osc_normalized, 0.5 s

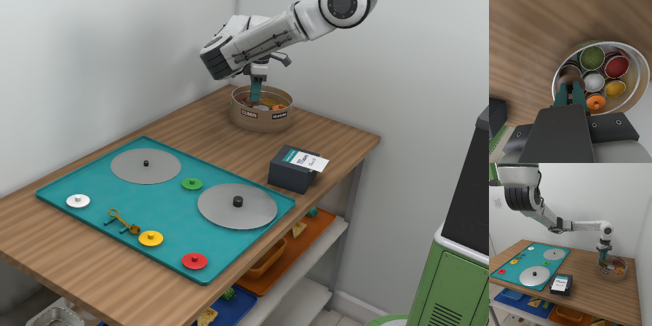R 715 -292 107, 0 0 -100, 63 -78 0, 12. Base. Camera -204 1237 893, 45 -74 -50, -82 -56 10

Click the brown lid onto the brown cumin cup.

[-0.001, 0.011, -0.266, 0.000, 0.000, 0.000, 0.84, 0.000, 0.000, 0.000]
